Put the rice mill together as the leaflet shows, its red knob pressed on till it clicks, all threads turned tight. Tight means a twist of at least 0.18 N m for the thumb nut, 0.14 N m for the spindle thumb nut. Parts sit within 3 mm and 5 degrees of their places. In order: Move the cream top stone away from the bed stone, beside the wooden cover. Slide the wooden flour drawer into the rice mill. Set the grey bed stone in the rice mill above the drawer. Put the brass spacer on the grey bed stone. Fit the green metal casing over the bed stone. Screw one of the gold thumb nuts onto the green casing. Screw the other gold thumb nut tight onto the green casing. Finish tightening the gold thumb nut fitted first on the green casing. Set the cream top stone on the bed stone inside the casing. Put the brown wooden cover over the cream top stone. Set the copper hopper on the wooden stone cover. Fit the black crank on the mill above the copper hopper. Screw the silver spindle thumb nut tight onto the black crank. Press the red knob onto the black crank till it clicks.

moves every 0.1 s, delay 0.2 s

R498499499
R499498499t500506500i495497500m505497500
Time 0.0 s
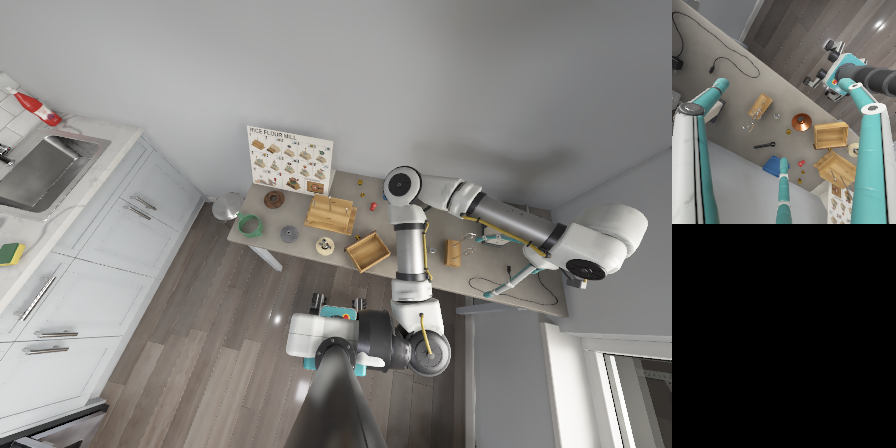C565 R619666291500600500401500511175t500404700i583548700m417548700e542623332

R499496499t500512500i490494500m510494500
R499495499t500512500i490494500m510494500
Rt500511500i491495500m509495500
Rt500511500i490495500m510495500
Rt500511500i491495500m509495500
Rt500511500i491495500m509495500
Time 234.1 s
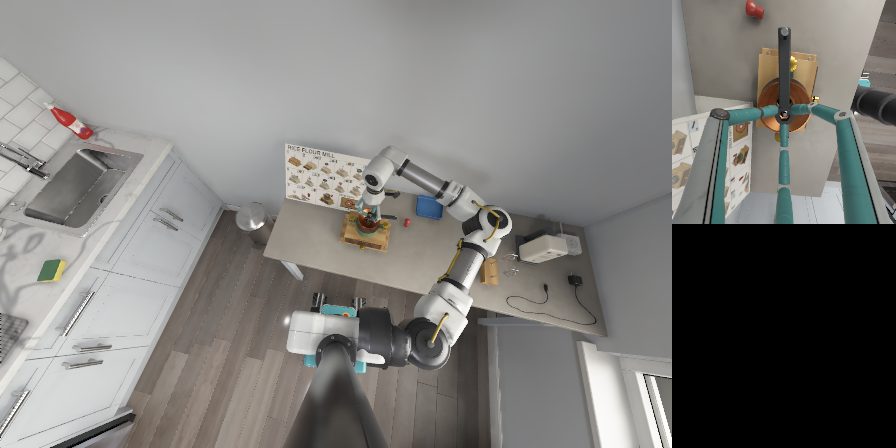C566 R535717361506600499440503420021t500484698i515509699m486509698e607651318

hold
hold
R499501499499500499500
R498503499498499499500t500518494m526487489
R498504499
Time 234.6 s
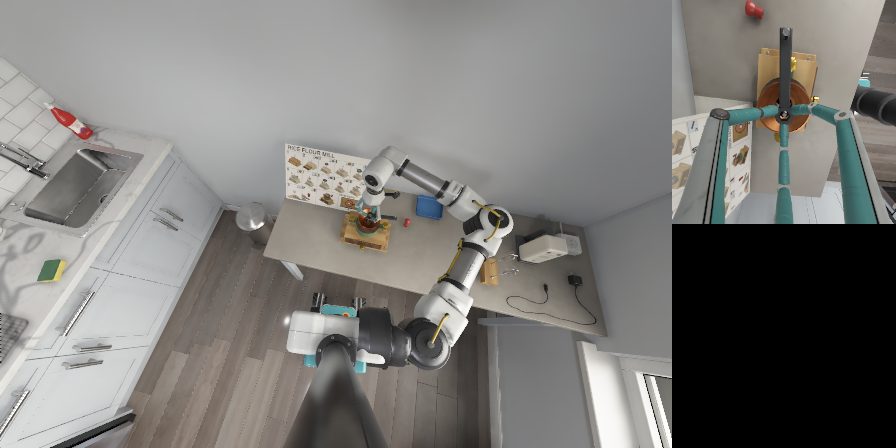C566 R535718361506600499440503420021t500484698i514509699m486508698e607650318

R498504499
R500502499499500499500
hold
R500499500
R498499501
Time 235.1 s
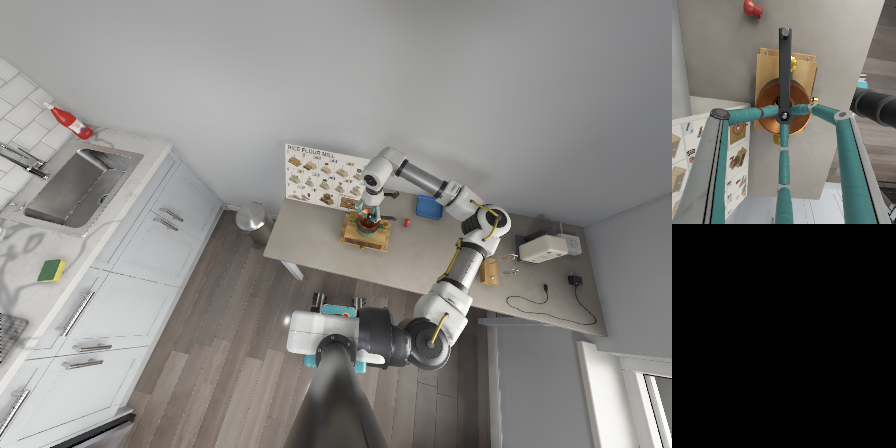C566 R535719361507600497441502420021t500484698i514509699m486509698e606651318

R497499500
R496499499
R497499497
R498499496
R501499496
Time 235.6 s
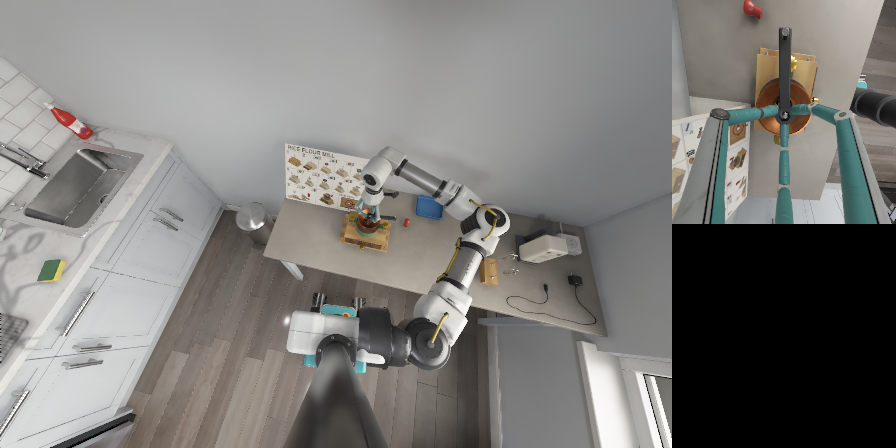C566 R535720361507600497441502420021t500484698i514509699m486509698e605651319

R502499498
R501499499
R499500500
hold
hold
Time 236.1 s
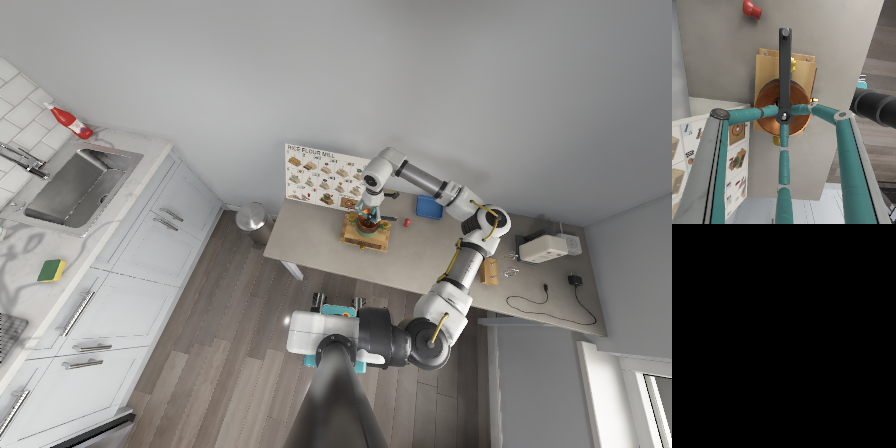C566 R535720360507600497441502420021t500484698i514509699m486509698e606651318

hold
R498498499
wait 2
R498500499
R498502499
R499504499
R499505499t500513496i478488491m520490493
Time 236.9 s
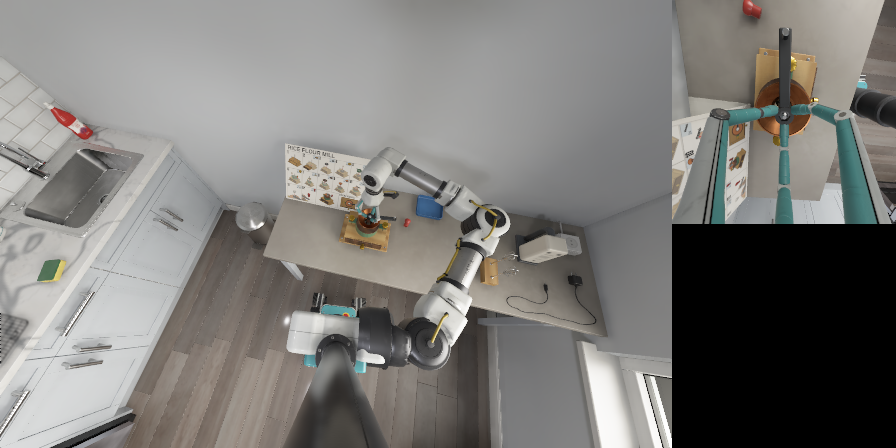C566 R535720360507600497441502420021t500484698i514509699m486509698e606651318

Rt500504499i492496497m507497498
Rt500499500i500501500m499500500
Rt500499500i501501500m499501500
Rt500499500i501501500m499501500
Rt500498500i501501500m499501500
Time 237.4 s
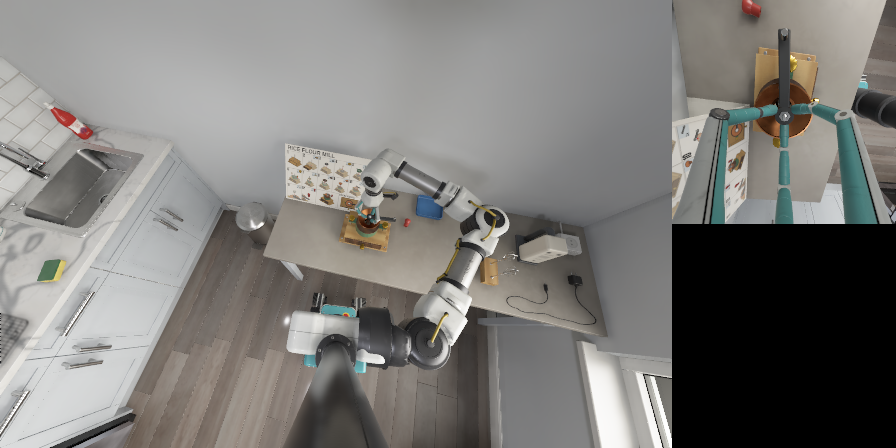C566 R535722361507600497441502420024t500482698i516510699m484509698e606652319

Rt500496500i503502500m497502500
hold
Rt500497500i503501500m497501500
Rt500498501i502501500m498501501
Rt500498501m498501501
hold
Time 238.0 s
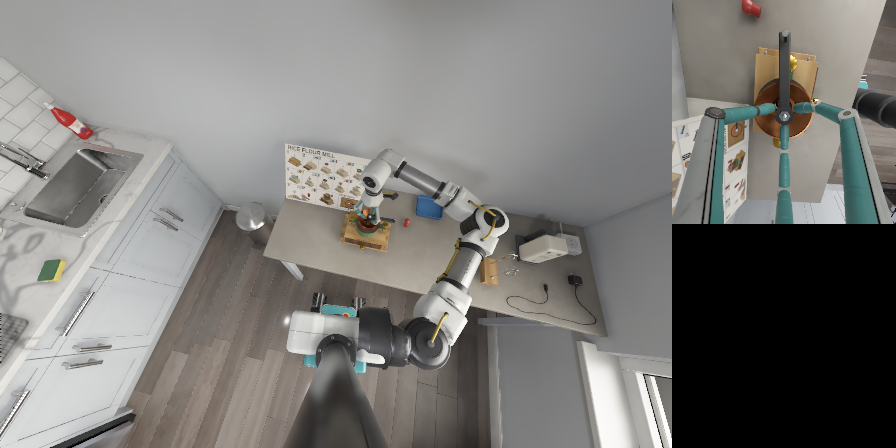C566 R535722361507600497441502420037t500475699i521513699m479512699e606652319

Rt500499500i501500500m499500500
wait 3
R499488499
R501477498500499500500
R512465494500494501500
R525462488500488501500t500499500i501500500m499501500
R544472481499481501500
R559486475499475502500
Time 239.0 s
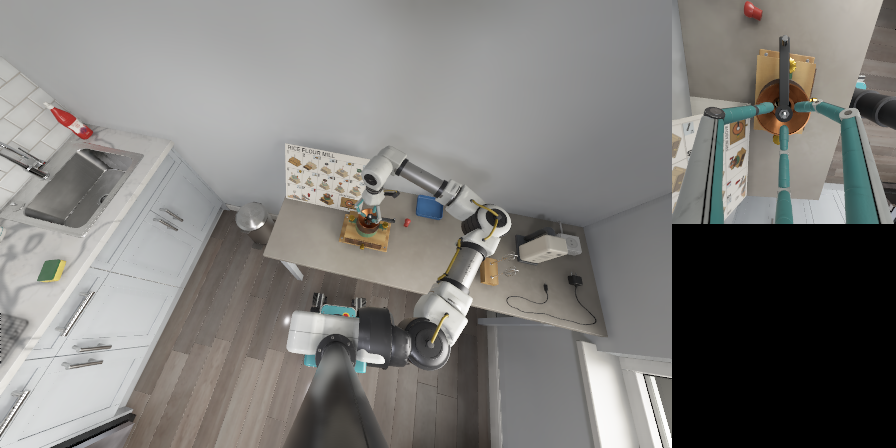C566 R537716360507600497443501418037t500475699i522513699m478512699e609649316

R568499471498471502500
R573505469498469502500
R574508469498468502500
R573508469499468502500
R573509469499467502500
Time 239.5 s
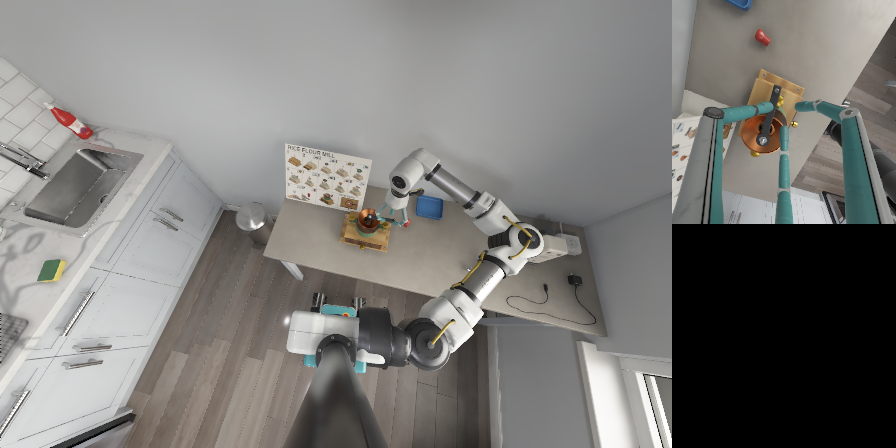C565 R557712352505600498470499405039t500474699i522513699m478513699e623649301

R573508469499467501500
R573508469499467501500
R573508469499468501500
R573509469499468501500
R573509469500468501500
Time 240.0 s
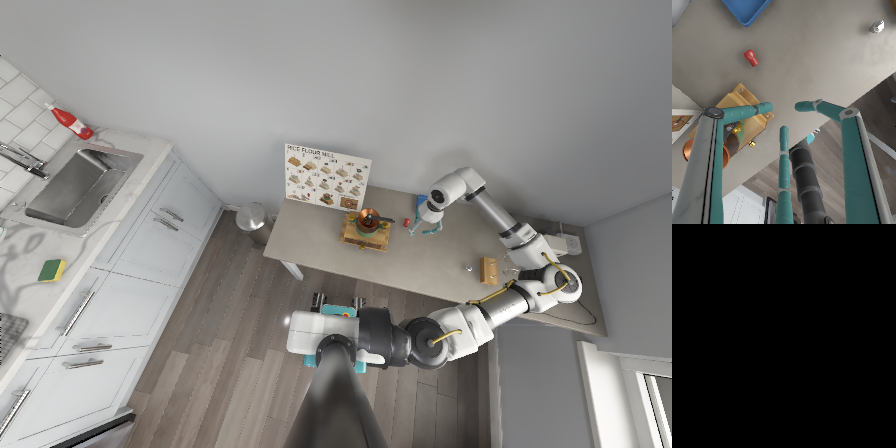C565 R588716340503600498517498401039t500474699i522513699m478513699e640653269

R573508469500467501500
R574508469500467501500
R574508469500467501500
R574509469500467501500e499501446
R574508469500467501500e498501452
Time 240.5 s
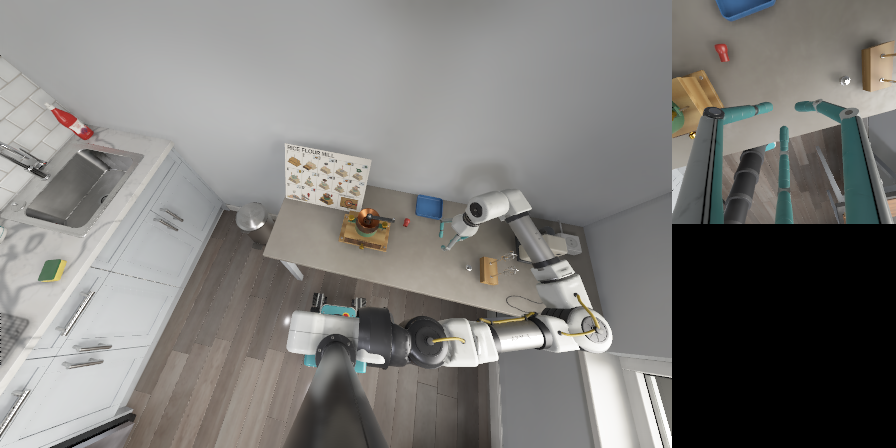C565 R616719329502600499556498417039t500474699i522513699m478513699e643653244

R573510470501468501500
R568516471501470501500
R560526474501473501500
R543538481500480500500
R527549488
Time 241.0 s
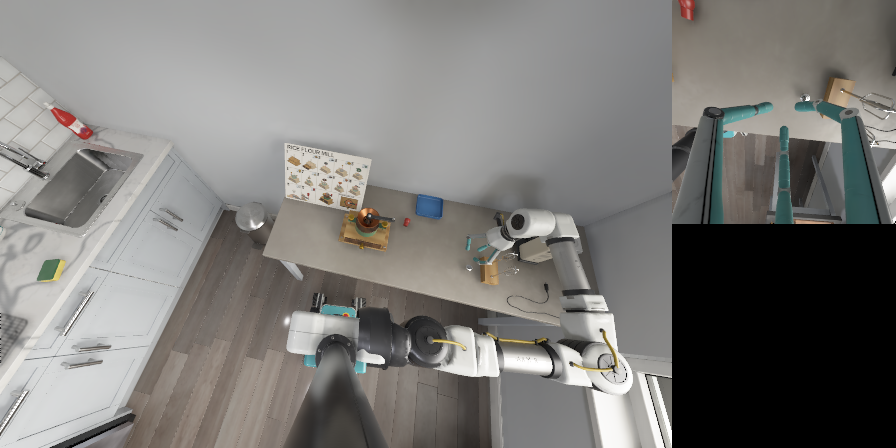C565 R642722319500600500583500444039t500474699i522513699m478513699e642652230

R512555494500494499500
R504555497
R500548498
R499538498
R498524499
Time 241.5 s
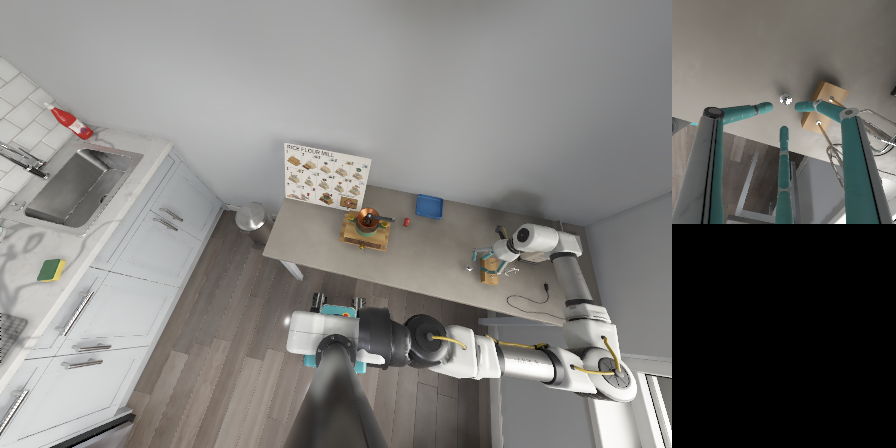C565 R654742314500600499592500460039t500474699i523513699m477513699e642652228

hold
hold
hold
hold
hold
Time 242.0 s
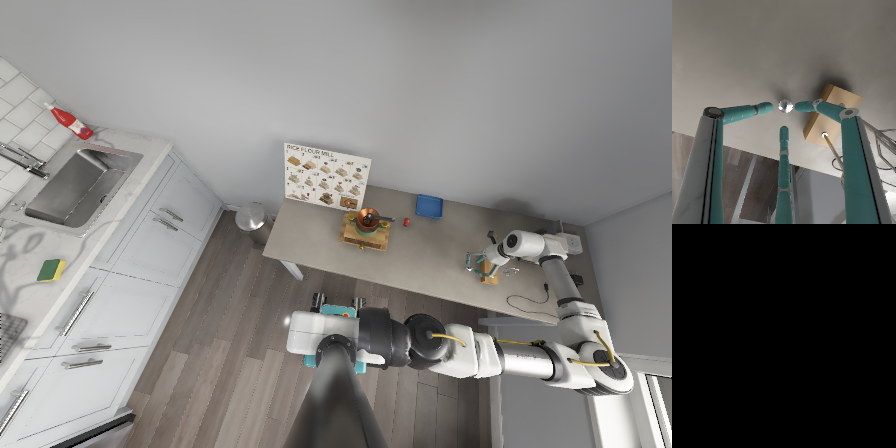C565 R654751314500600500592500460039t500474699i523513699m477513699e642652229

R500507499
R501515499
R501525498
R500529499
R499528499
R498523499
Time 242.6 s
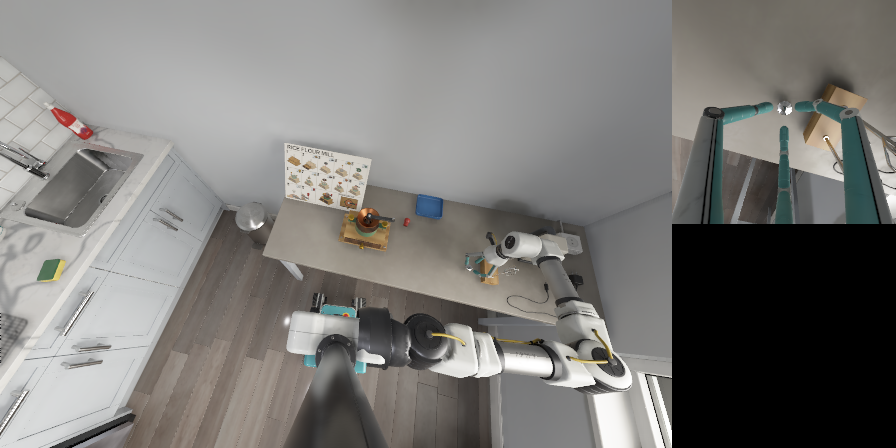C565 R654755314500600500592500460039t500474699i523513699m477513699e642653230

R499515499
hold
hold
Rt500503500i498499500m502499500
Rt500508500i493496500m507496500
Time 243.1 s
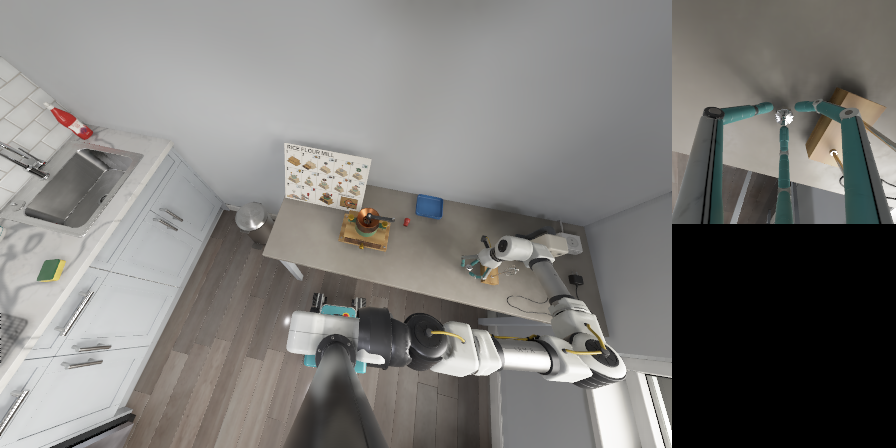C565 R654763314500600500592500460039t500474699i523513699m477513699e642654233

Rt500511500i490495500m510494500
Rt500505499i494497499m506496499
Rt500512496i485492495m515491495
Rt500519492i476486489m524486489
Rt500521492i474485488m526485488
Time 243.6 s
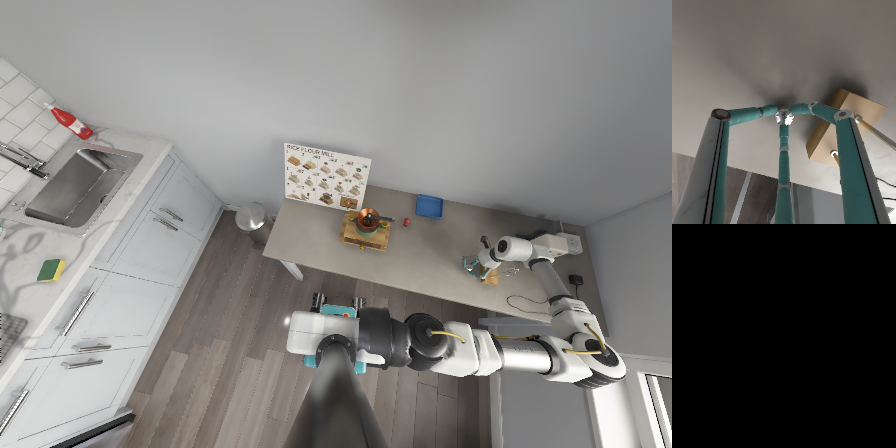C565 R654764314500600500592500460024t500482700i516509700m484510700e642654233

Rt500519493
R498497499
R498490500
R498481500
R499470499
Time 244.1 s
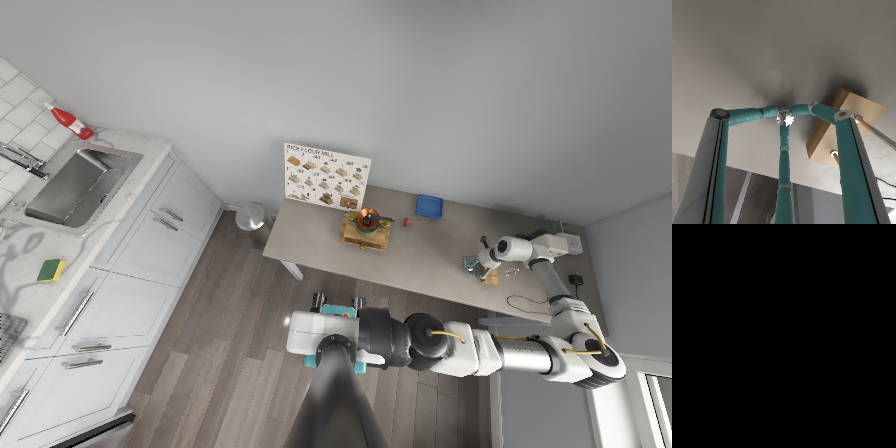C565 R654763314500600500592500460021t500484698i515509699m485509699e642654233

R499463499
R499462499
R498467500
R498477499
hold
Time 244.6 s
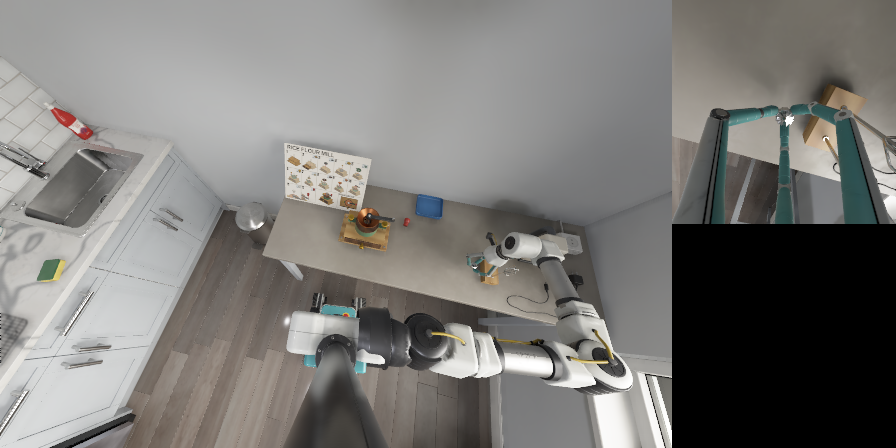C565 R654752314500600500592500460021t500484698i515509699m485509699e642652229

hold
hold
hold
R499487500
R499474500
R499458500
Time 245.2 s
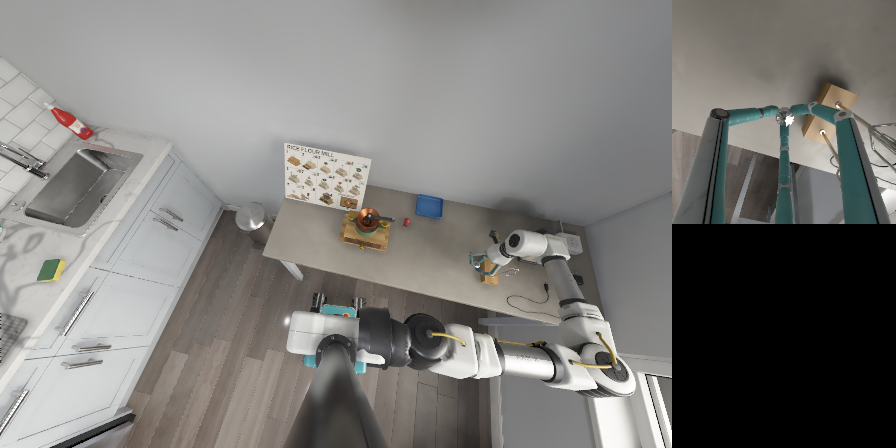C565 R654749314500600500592500460021t500484698i515509699m485509699e642652228

R497447499500499500500
R491440502500495500500
R481440506500489500500
R463451513500479500500
R445464520500469500500
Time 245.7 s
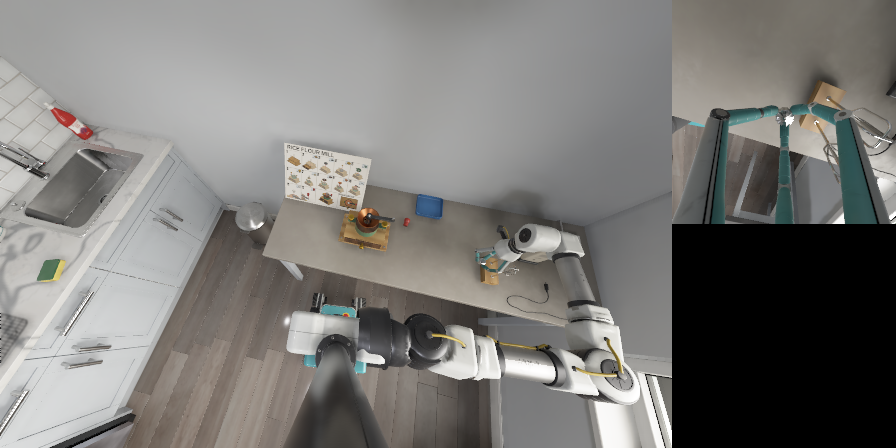C565 R654735314500600500592500461021t500484698i515509699m485509699e641650226

R432476525499461500500
R426482527499457500500
R424485528500456500500t500517494i474485488m525484488
R423487528500455500500
R423487528500455500500
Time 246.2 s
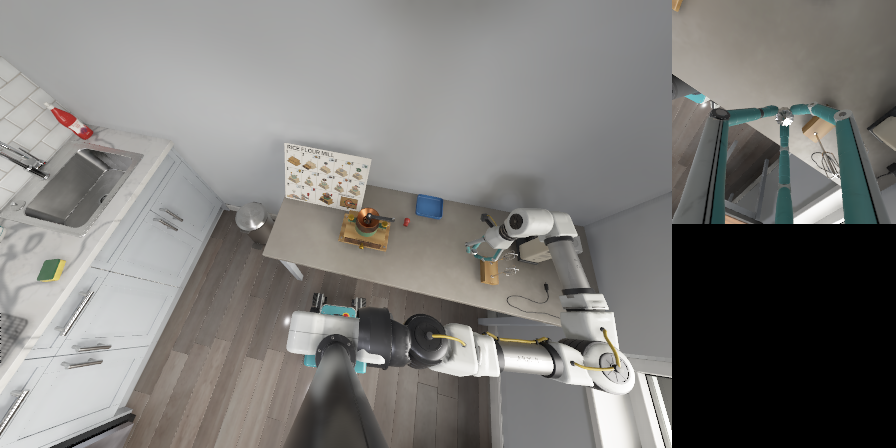C565 R635721322500600500600500499021t500484698i515509699m485509699e642651233

R422488529500454501500
R422488529500454501500e495504559
R422488528500455501500e491501562
R423487528500455501500e487499564
R423487528500455500500e482500568
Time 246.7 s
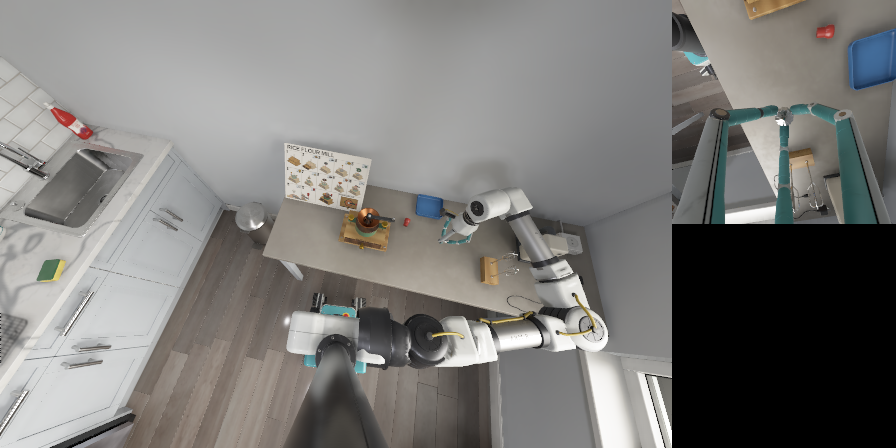C565 R603716334500600500579500561021t500484698i515509699m485509699e642655259

R423487528500455500500e478500568
R423487529501455500500
R423488528501455501500
R423488528500455501500
R423488528500455501500
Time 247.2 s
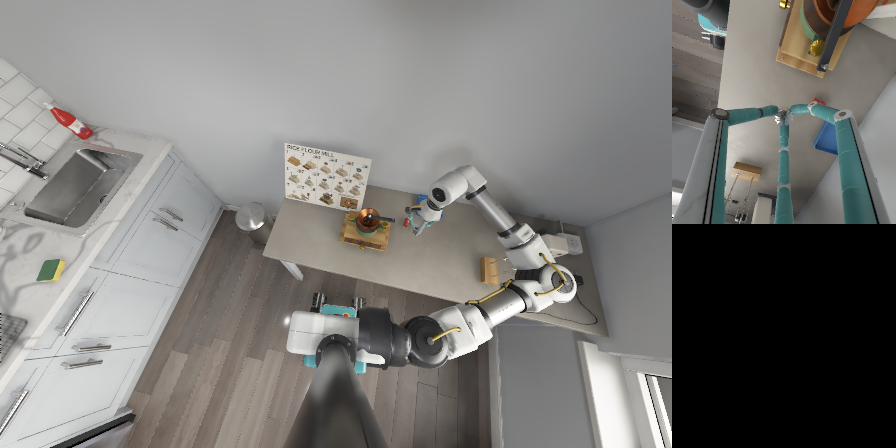C565 R574712345500600500531500595021t500484698i515509699m485509699e633655286

R423488528500455500500
R425490527501456500500
R431494525501460500500e454495549
R448504518501470500500
R467513511501481500500
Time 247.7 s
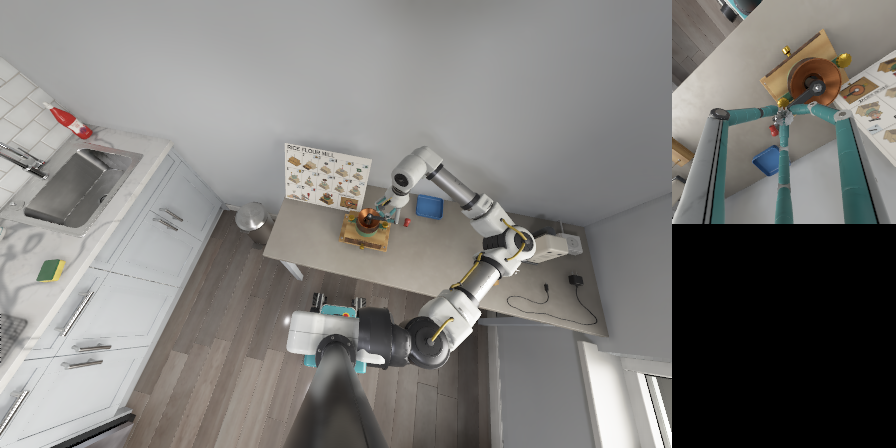C565 R545708356500600499472501596021t500484698i515509699m485509699e615654310

R483513504
R493509501501496501500
hold
hold
hold
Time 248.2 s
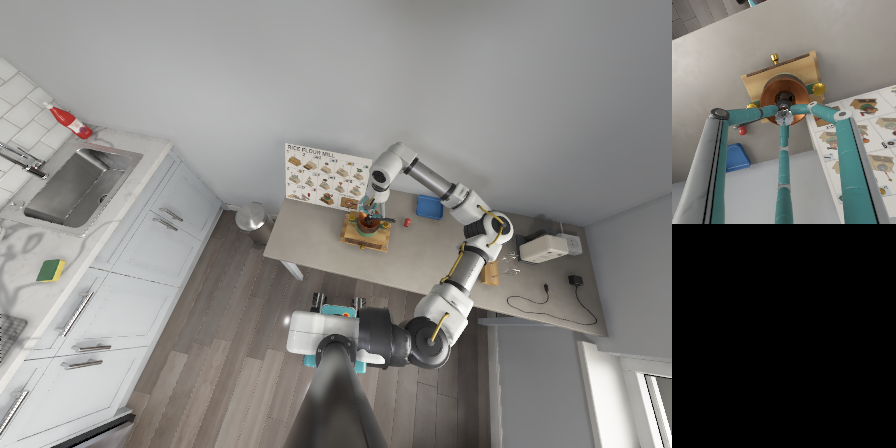C566 R535712360500600500452500588021t500484698i515509699m485509699e610655315

hold
R499502499
R499504499
R499505499
R499504499
R499504499
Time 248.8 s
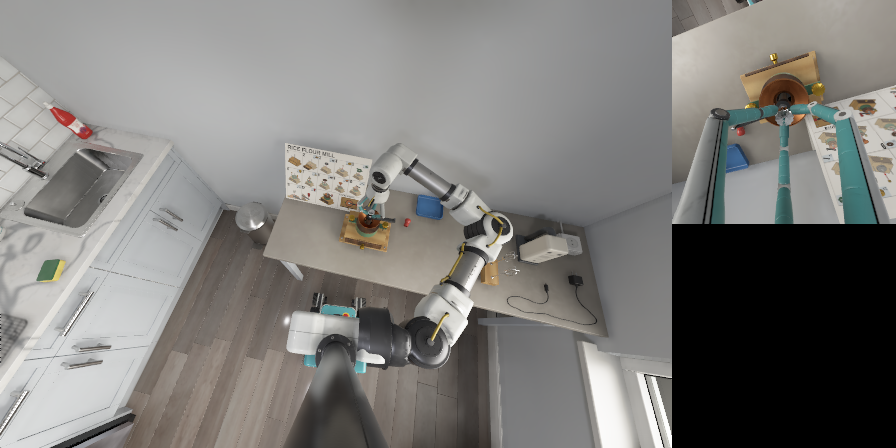C565 R535713360499600500451499587021t500484698i515509699m485509699e610656315

R499504499
hold
hold
hold
R499499499500500499500
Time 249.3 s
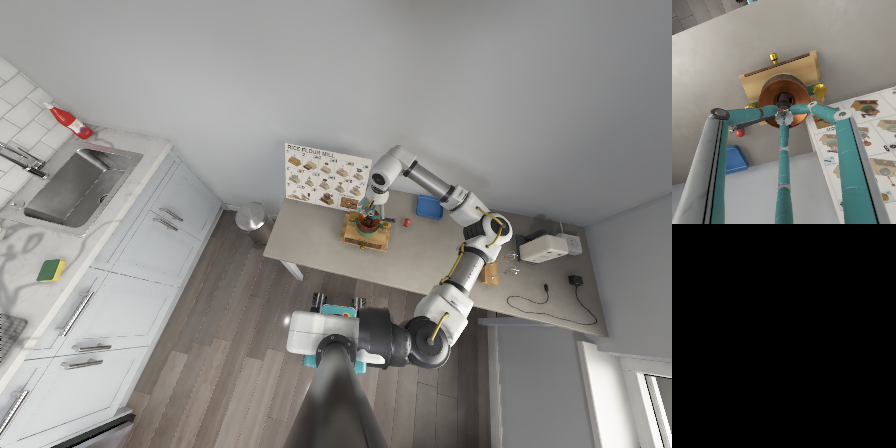C565 R535715360499600500451499587021t500484698i515508699m486509698e610657315

hold
hold
R499501499
R499502499500501500500
R499503499500511500500t500517495i474485488m525484488
R499501499500523500500
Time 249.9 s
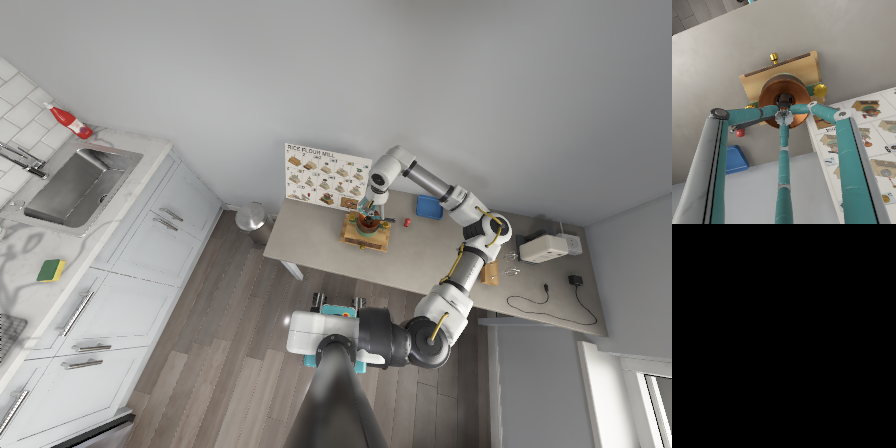C565 R535715360500600500451500587021t500484698i515508699m486509698e610657315

R499501499500540500500
R499501499500555500500
R499501499500566500500
R499501499500572500500
R499501499500575500500i472487488m523484489
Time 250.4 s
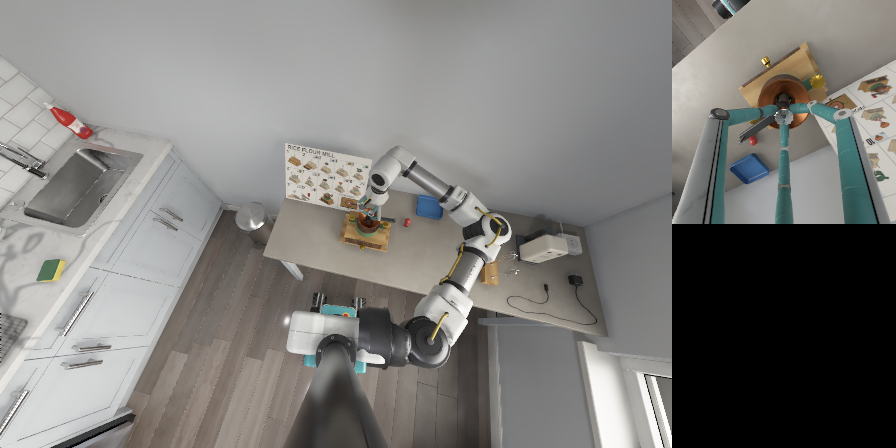C565 R535715361500600500491500600021t500483698i516507698m486509698e610657315

R499501499500577500500
R499501499500578500500e501500499
R499501499499578500500
R499501499499578500500
R499501499500578500500
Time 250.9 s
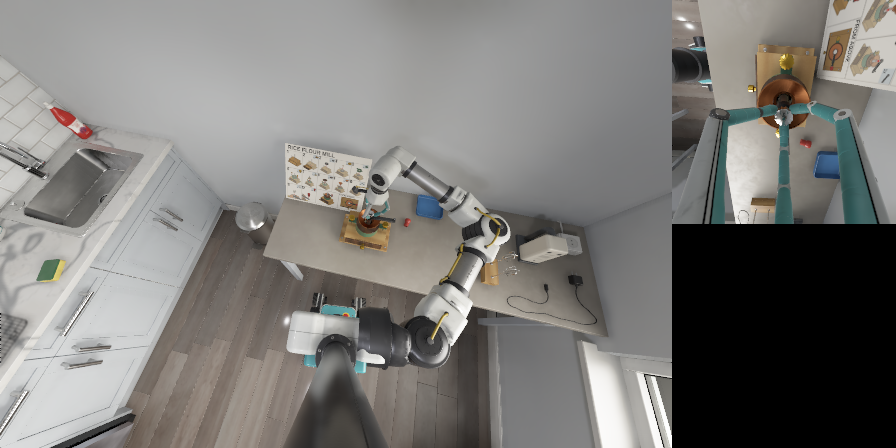C565 R535715361500600500578500562021t500483699i515507698m486508698e610658315

R499501499500578499500
R499501499500578499500
R499501499500578499500
R499501499500578500500
R499501499500578500500
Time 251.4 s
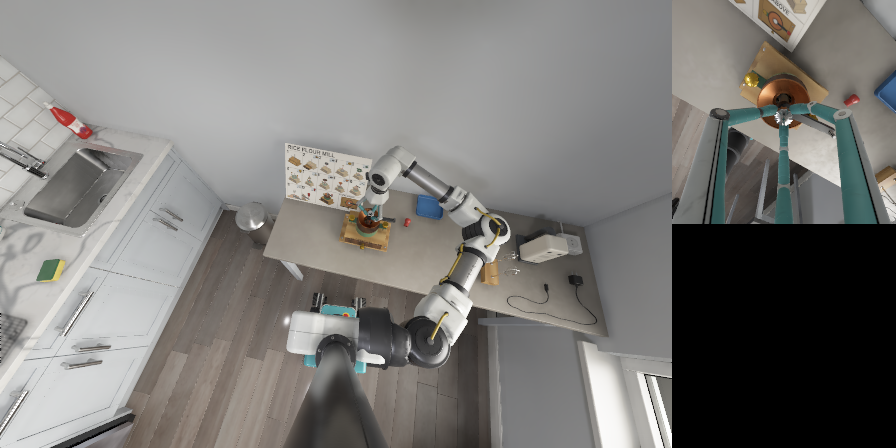C565 R535715361500600500597500476021t500483699i515507698m486508698e610658316

R499501500500578500500
R499501500500578500500e501500499
R499501500499577500500
R499500500499577500500
R499500500499578500500
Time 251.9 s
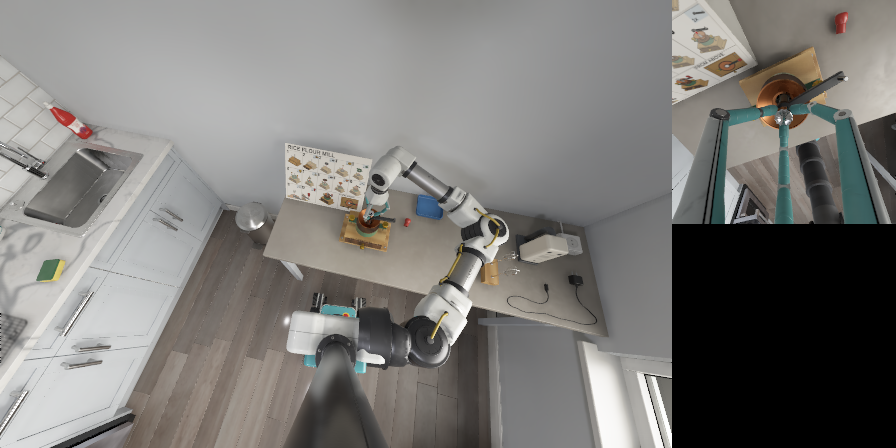C565 R535715361500600500520501402021t500483698i515508698m485508698e610659316

R499500499500578499500
R499500499500578499500
R499500499500578499500
R499500499500577500500
R499500500500575500500
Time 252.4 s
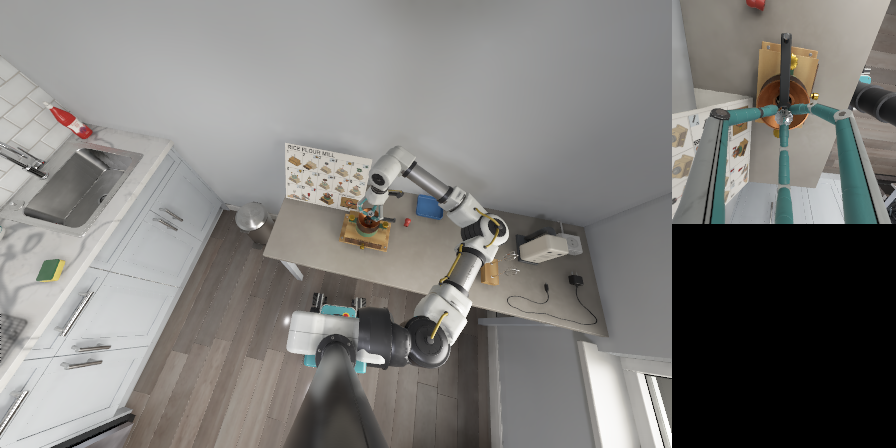C565 R535715360500600500427500432021t500483698i515508698m485509698e609660316

R499500499500570500500
R499500499500559500500
R499500499500545500500m523483489
R499500499500529500500
hold
